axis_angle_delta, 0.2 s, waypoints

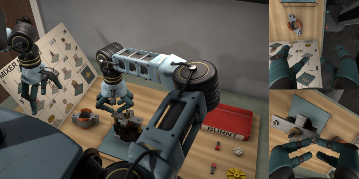R 476 -30 146, 0 0 -100, -38 92 0, 10, tips 19 -13 109, 19 13 109, -19 13 109, -19 -12 109. L 392 194 211, 0 -1 -100, -100 6 0, 112, tips 19 64 132, 19 -71 129, -19 -24 131, -19 24 131. Base. Camera -116 -324 780, 72 27 -64, 34 -94 -1

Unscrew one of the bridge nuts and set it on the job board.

right position: 0.0 0.0 0.0; rotation: -0.01 0.13 0.99 0.1; gripper: 0.1; thumb: 0.0 0.5 -0.1; index: 0.0 -0.4 0.0; middle: 0.0 -0.5 0.0; ring: 0.0 0.4 0.0
left position: 0.0 0.0 0.0; rotation: 1.00 0.05 -0.06 0.1; thumb: 0.0 0.0 0.0; index: 0.0 0.0 0.0; middle: 0.0 0.0 0.1; ring: 0.0 0.0 0.0
base: 0.0 0.0 0.0
